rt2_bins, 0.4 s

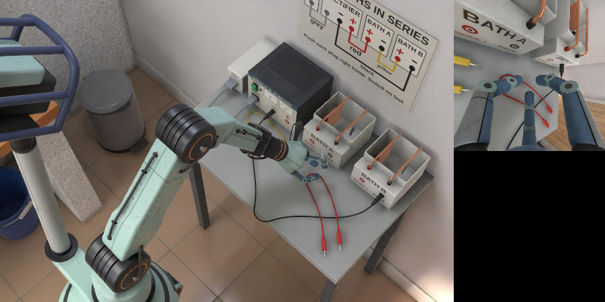R 574 -128 925, 53 -51 -68, -37 -86 36, 27, tips 0 -21 146, 18 11 147, -19 11 147. Base. Camera -132 -551 2391, 33 39 -86, 71 -70 -4

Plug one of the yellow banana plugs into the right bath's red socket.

0 124 177 128 126 128 70 207 128 128 128 128 128 128 128 128 128 128 128 128
